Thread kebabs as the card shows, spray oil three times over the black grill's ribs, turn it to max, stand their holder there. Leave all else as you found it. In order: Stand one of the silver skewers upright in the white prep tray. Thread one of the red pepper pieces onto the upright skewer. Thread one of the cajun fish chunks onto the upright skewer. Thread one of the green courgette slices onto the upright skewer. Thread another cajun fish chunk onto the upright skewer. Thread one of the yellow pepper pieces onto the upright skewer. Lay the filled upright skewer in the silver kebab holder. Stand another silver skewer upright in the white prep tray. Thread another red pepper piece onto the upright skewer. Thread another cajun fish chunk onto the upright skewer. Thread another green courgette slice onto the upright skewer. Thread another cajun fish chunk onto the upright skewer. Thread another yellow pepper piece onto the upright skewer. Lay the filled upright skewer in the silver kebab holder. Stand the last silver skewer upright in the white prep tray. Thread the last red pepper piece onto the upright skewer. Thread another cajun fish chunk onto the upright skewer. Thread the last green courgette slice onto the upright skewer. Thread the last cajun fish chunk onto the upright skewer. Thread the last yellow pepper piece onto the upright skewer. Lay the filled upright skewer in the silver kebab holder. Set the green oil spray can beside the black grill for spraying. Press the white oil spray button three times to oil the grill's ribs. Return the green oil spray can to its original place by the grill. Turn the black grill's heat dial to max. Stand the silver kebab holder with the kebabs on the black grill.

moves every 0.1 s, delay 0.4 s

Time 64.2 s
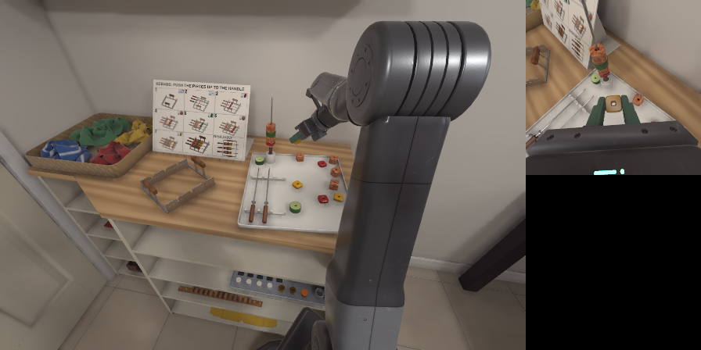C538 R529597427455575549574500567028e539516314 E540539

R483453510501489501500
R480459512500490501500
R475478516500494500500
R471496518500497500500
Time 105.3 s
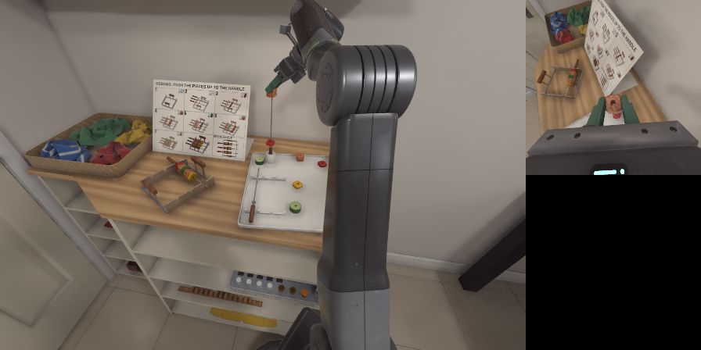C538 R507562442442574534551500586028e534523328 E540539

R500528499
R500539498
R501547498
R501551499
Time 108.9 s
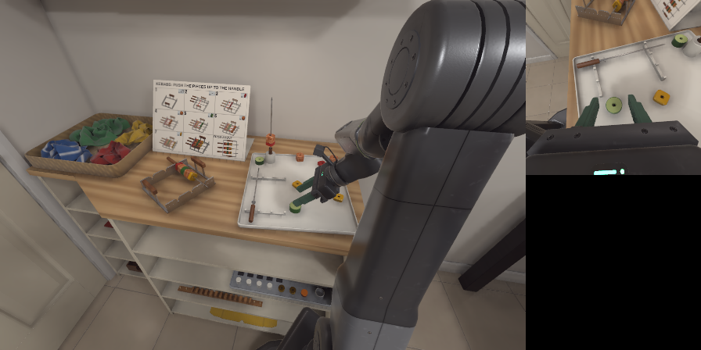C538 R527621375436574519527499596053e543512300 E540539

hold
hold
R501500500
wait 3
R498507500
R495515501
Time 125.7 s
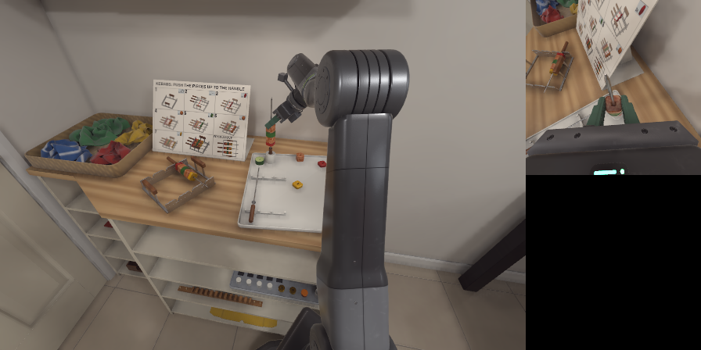C538 R507594442442574534551500586027e534525331 E540539

R500499499
hold
hold
hold
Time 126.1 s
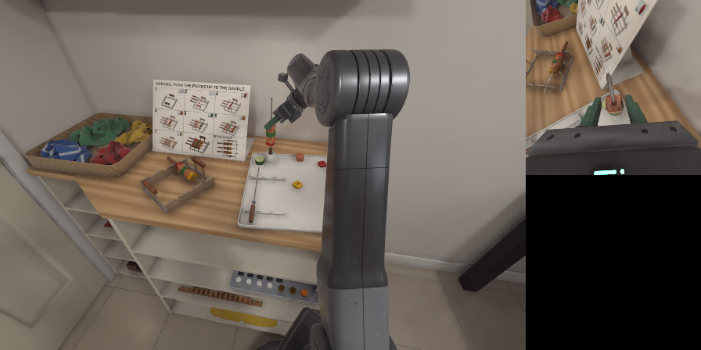C538 R507594441442574534551500586043e534525331 E540539

R508497494500500500504
R517496487500501500500
R524500478500503500500
R527508471500506500500
R524518466500509500504
R520526464500511500500
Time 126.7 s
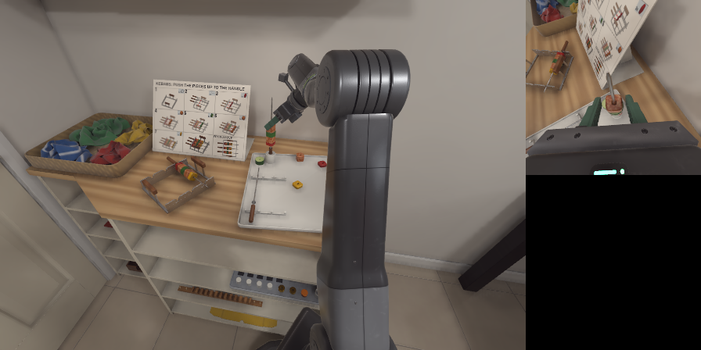C538 R508594441442574534551500586043e535525330 E540539

R517529463500512500500
R517529463500513500500
R517528463500513499500
R516527465500512499503
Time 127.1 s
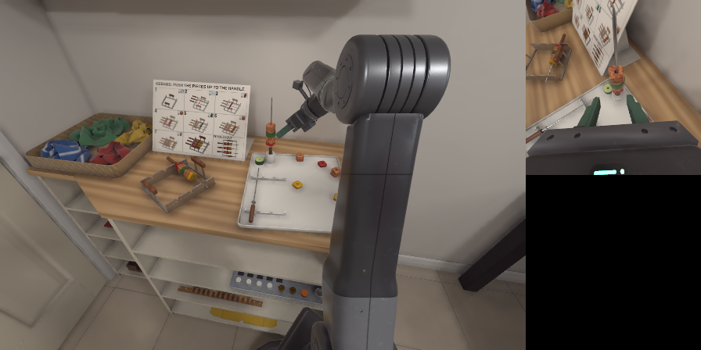C538 R519598429445574539558500581047e538519320 E540539

R513523471499510500500
R511519477499508500494
R508514483500505499500
R505508489500503500500
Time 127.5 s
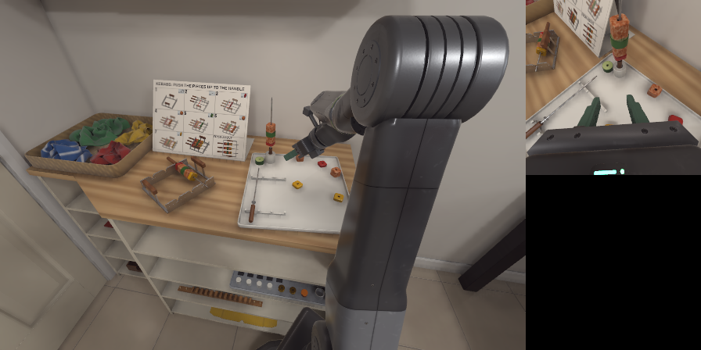C538 R527611414454574549573500568047e539514309 E540539

R503503494500502500504
hold
hold
hold
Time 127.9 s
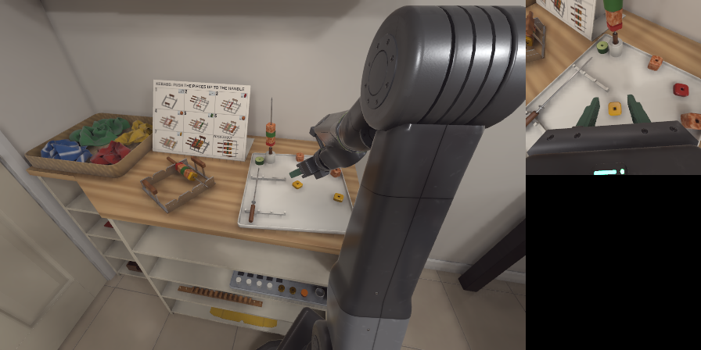C538 R531620403461574554581500559050e540512304 E540539

hold
hold
hold
R500500500
hold
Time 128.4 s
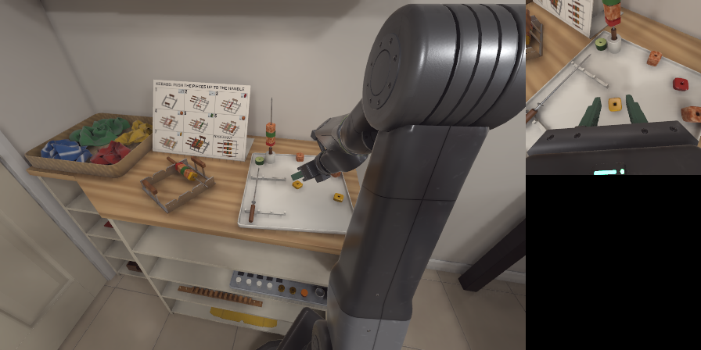C538 R532621402462574555582500557044e540512303 E540539

hold
R500499500
hold
R500501499
R499507501
R497514504500499500500
R497519504
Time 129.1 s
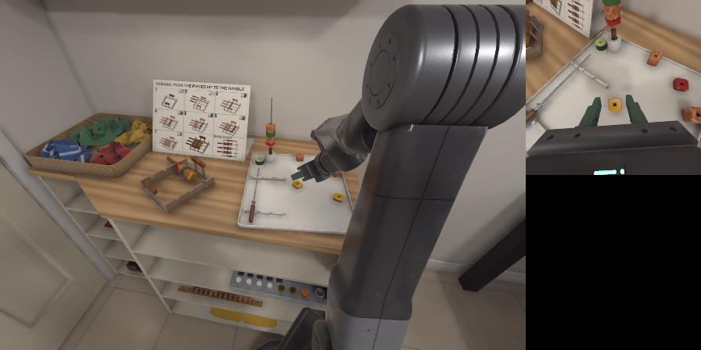C538 R532621402462574555582500557044e540512304 E540539

R499521501500499500500
R500517499
R500511499
R500506499
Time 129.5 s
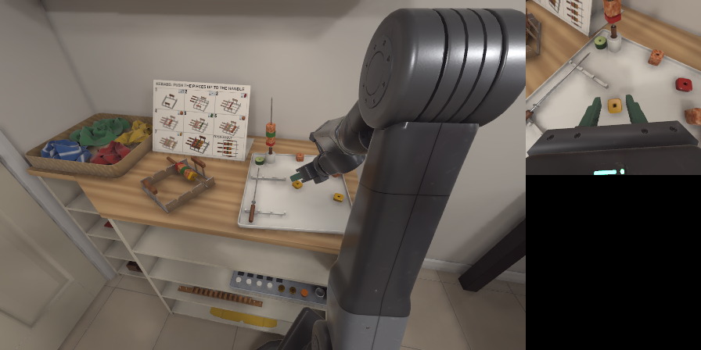C538 R531624404461574555582500558044e540513307 E540539

hold
hold
R500498499500500500478
hold
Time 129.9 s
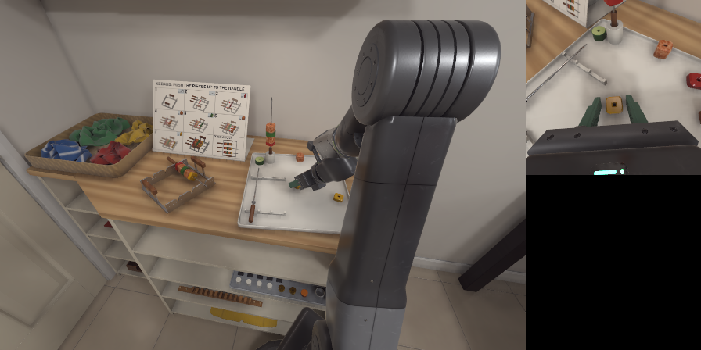C538 R531632404461574554581500559044e541516313 E540539

hold
hold
hold
hold
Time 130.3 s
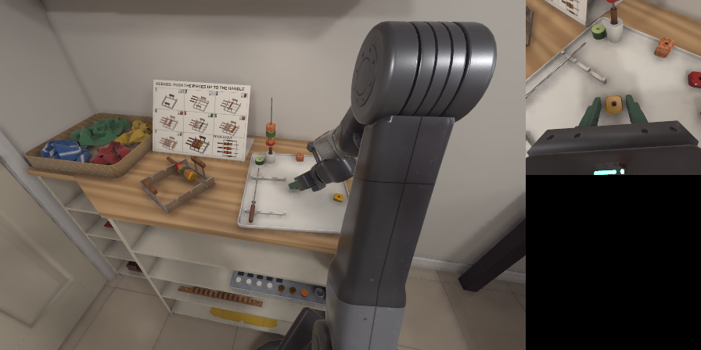C538 R531633404461574554581500559044e541516314 E540539

R501489499
R501476499500500500490
R500464500500499500500
R498456502
R495453508500496500500
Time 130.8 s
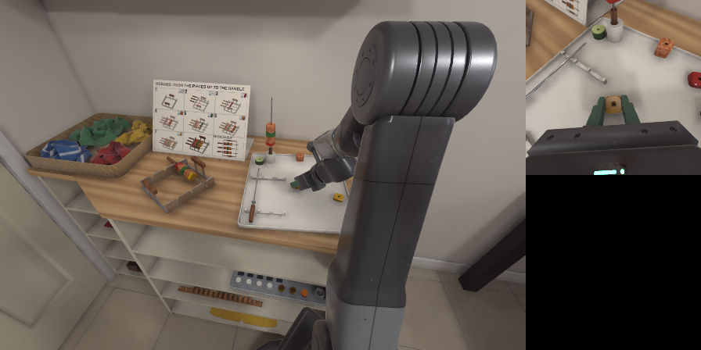C538 R531632404461574554581500559029e541516314 E540539

R491454513500494500500
R489456517500492500500
R487457519500491500500
R487457520500491501500
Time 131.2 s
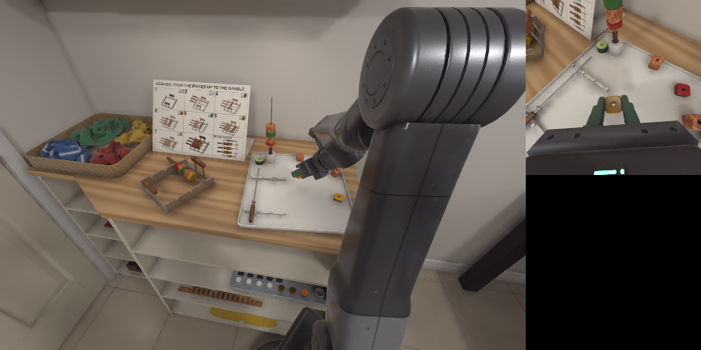C538 R531618405460574554580500559028e539512304 E540539

R487457520501491501500
R487457520501491500500
R487457520500491500500
R488457519500490501500
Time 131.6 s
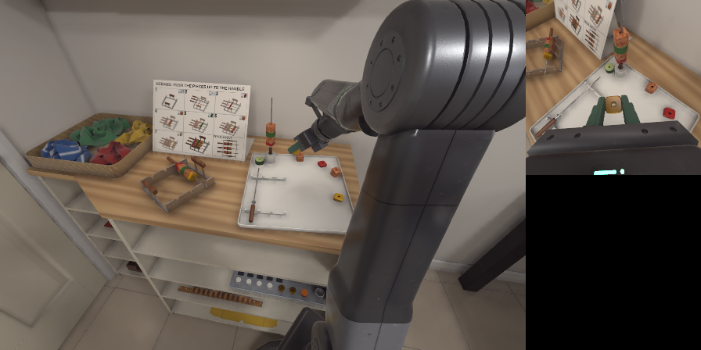C538 R526598412455575549573500568028e538512301 E540539

R487458519500491501500
R485462523501492500500
R483469526501493500500
R482485528500495501500
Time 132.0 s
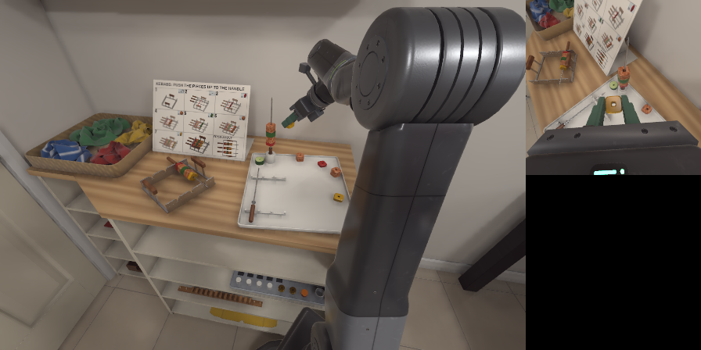C538 R520579421448575542563500578028e538513306 E540539

R483499527
R487504521
R491503512
R496501504
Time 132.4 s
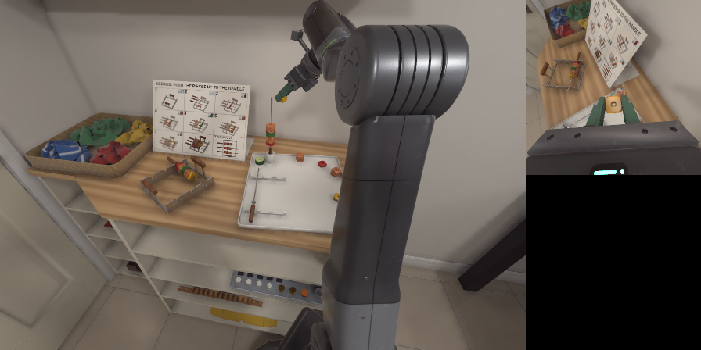C538 R513563432444575535552500585028e536518318 E540539

hold
hold
R500499499
hold
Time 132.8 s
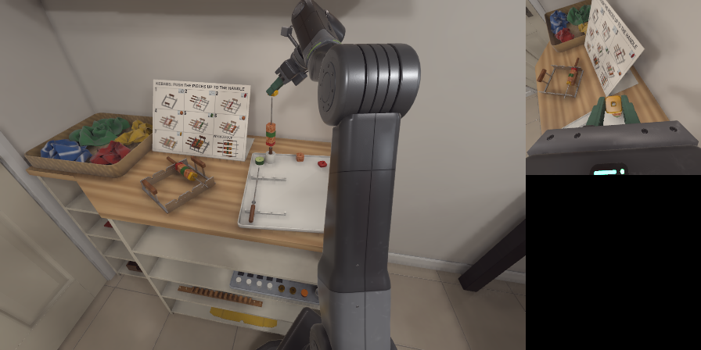C538 R507563441442574534551501586028e534523328 E540539

R500500499
R500502498
R500504498
R500505498
R500509498
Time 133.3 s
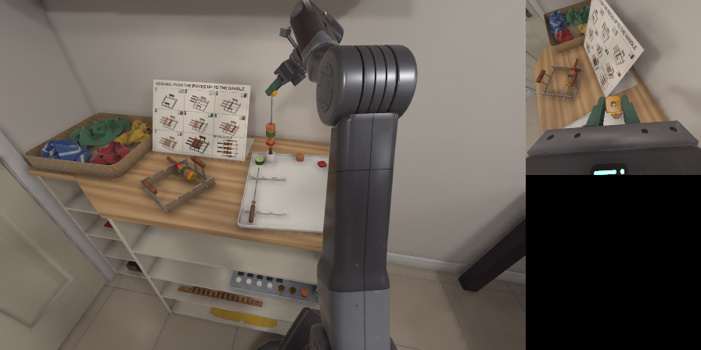C538 R507564442442574534551500586028e534523328 E540539

R500515499
R500523499
R501532498
R501535498
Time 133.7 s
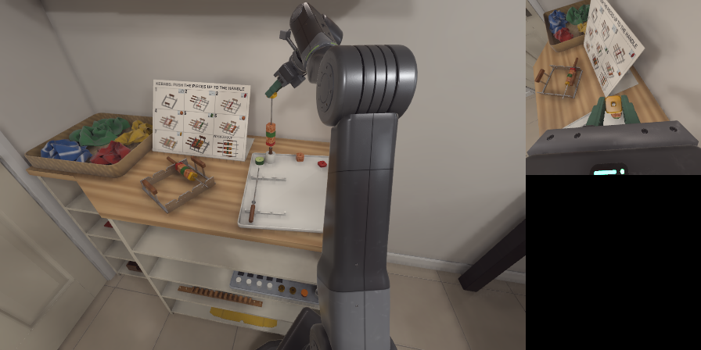C538 R507566442442574534551500586028e534523328 E540539

R501534499
R500528499
R500520498
R500511498500500500516
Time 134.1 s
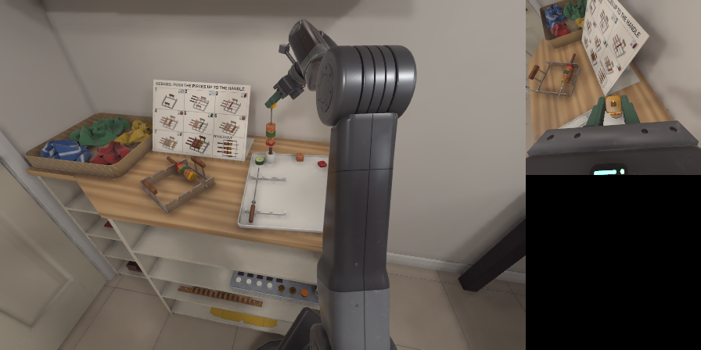C538 R507576442442574534551500586028e534523328 E540539

hold
R500500498
hold
hold
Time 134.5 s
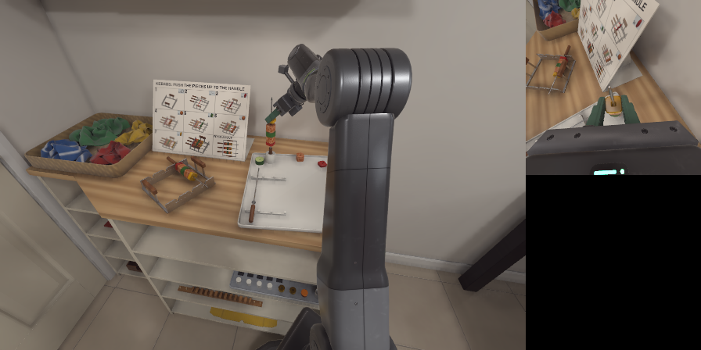C538 R507589442442574534551500586028e534525330 E540539

hold
hold
hold
hold
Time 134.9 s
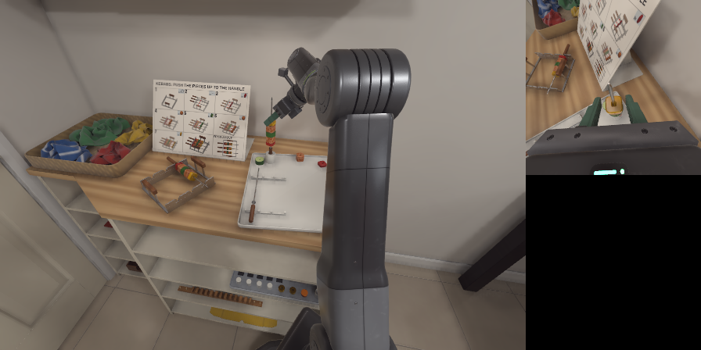C538 R507590442442574534551500586044e534525331 E540539

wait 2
R501498498
hold
R500499498
hold
R501499498500500500485
R509498493
R517498488501500501500
R525503485503498504500
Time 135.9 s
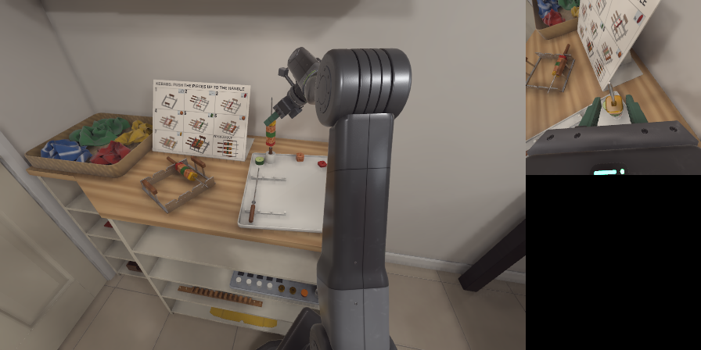C538 R507590442442574534551500586044e534525330 E540539

R529513484504496509500
R523528489507494516500
R515538496510492521500
R510541500511491522500
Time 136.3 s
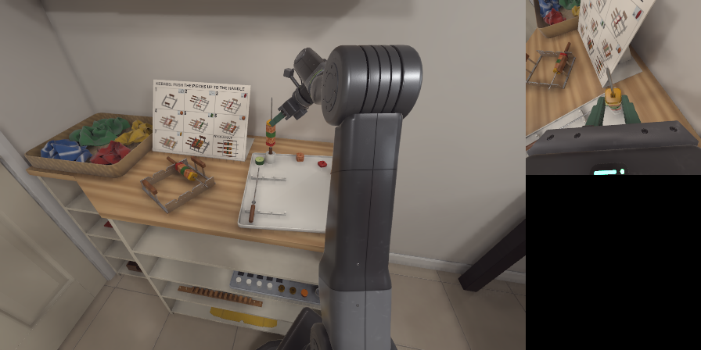C538 R512590438441573534551500586030e536523328 E540539

R507538500510492520500
R498532502507495513500
R489525503503498506500
R488517502
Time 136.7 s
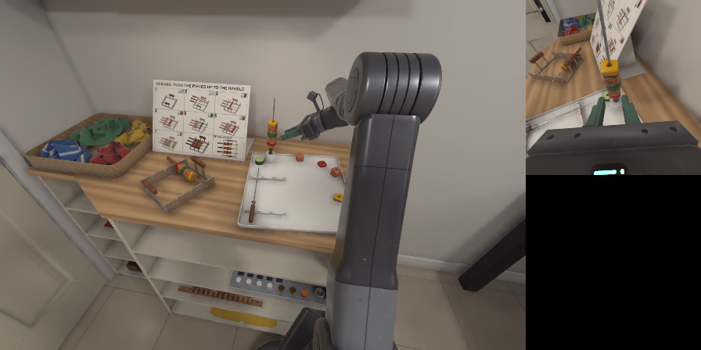C538 R521604435422551535541501591029e546526332 E540539

R492511501
R496505500
hold
hold
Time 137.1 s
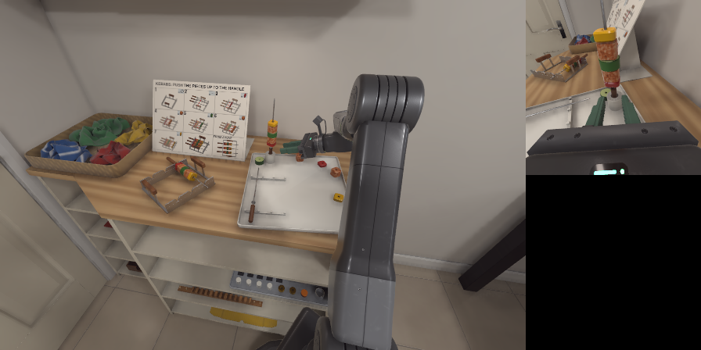C538 R519617436412534533535500594029e552537345 E540539

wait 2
R493501502
R486503505
R481503506
R480502506
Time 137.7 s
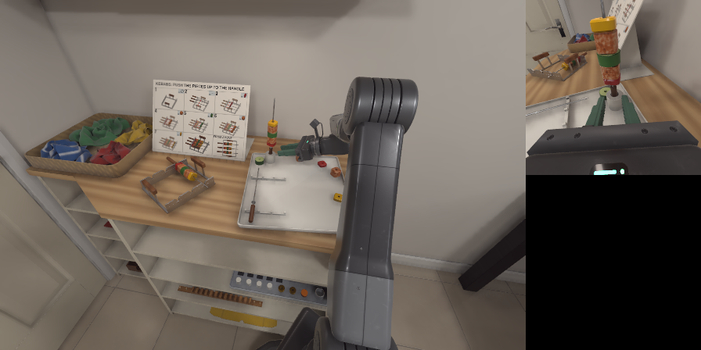C538 R517619437412534533535500593029e552538347 E540539

R484501505
R490500503
R495499500
hold
